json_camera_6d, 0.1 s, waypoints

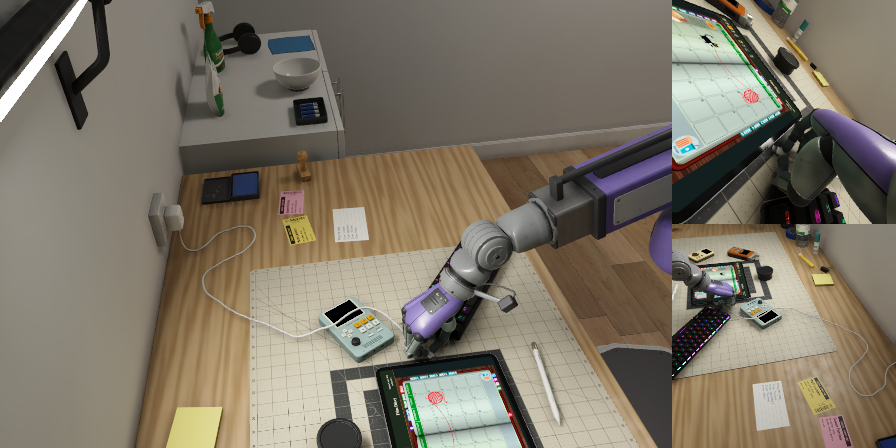R 162 232 1044, 3 78 63, -90 30 -32, 0, tips 18 37 104, 20 56 103, 7 34 83, -8 31 75, -17 31 66. Camera 821, -5 -80 -60
{"arm": {"position": [0.162, 0.232, 1.044], "rotation": [0.441, 0.553, -0.707, -0.897, 0.301, -0.324], "gripper": 0.000, "thumb": [0.018, 0.037, 0.104], "index": [0.020, 0.056, 0.103], "middle": [0.007, 0.034, 0.083], "ring": [-0.008, 0.031, 0.075], "little": [-0.017, 0.031, 0.066]}}

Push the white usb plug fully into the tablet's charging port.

{"arm": {"position": [0.163, 0.231, 1.045], "rotation": [0.376, 0.573, -0.728, -0.926, 0.263, -0.271], "gripper": 0.000, "thumb": [0.018, 0.039, 0.102], "index": [0.020, 0.051, 0.101], "middle": [0.007, 0.033, 0.079], "ring": [-0.008, 0.030, 0.072], "little": [-0.016, 0.031, 0.064]}}
